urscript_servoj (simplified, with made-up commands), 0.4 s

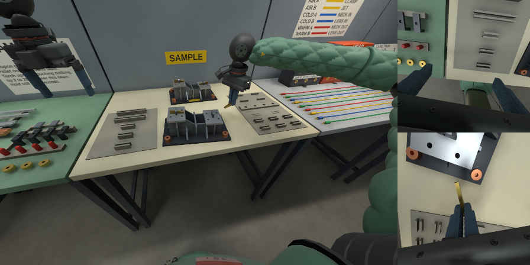R joints 105 57 -92 120 -78 95 -55, 650 -246 91, 0 -1 -100, 88 48 0, 5. L joints 143 62 -121 124 -62 92 53, 572 311 214, 0 0 -100, -4 -100 0, 110. Torso joints 477. Camera 143 -13 389, 73 -12 -67, -16 -99 0
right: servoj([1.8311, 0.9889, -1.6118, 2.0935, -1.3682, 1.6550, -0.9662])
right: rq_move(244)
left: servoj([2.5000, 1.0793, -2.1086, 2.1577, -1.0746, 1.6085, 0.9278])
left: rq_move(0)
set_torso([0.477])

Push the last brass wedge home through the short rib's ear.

right: servoj([1.8367, 0.9488, -1.6160, 2.1875, -1.3493, 1.6220, -0.5746])
right: rq_move(255)
